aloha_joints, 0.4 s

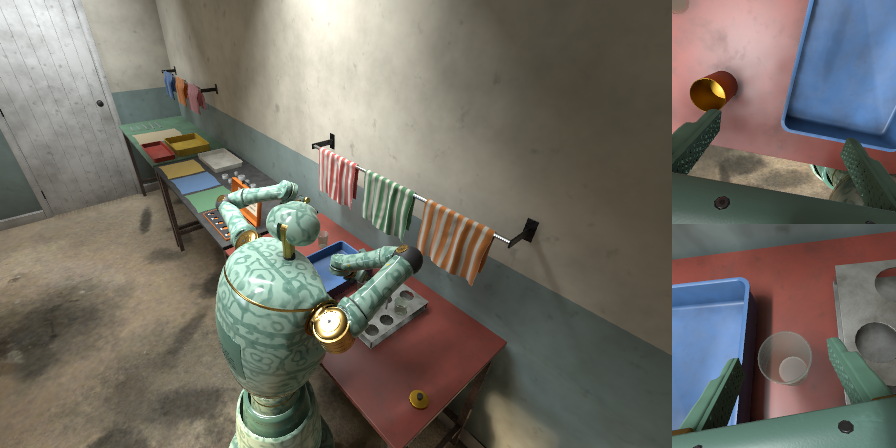R joints 123 3 -116 122 -156 91 94, 469 35 123, 69 13 -71, 18 -98 0, 76. L joints 139 87 -100 137 162 -136 103, 322 352 226, 0 0 -100, 0 -100 0, 110. Torso joints 242. Base. Camera -307 -724 1084, 53 64 -55, 78 -63 2
[2.429, 1.519, -1.751, 2.385, 2.829, -2.367, 1.805, 1.00, 2.141, 0.052, -2.021, 2.130, -2.726, 1.586, 1.634, 0.70, 0.242, 0.000, 0.000, 0.000]

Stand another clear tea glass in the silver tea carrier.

[2.429, 1.519, -1.751, 2.385, 2.829, -2.367, 1.805, 1.00, 2.104, 0.040, -2.046, 2.093, -2.756, 1.569, 1.639, 0.66, 0.242, 0.000, 0.000, 0.000]
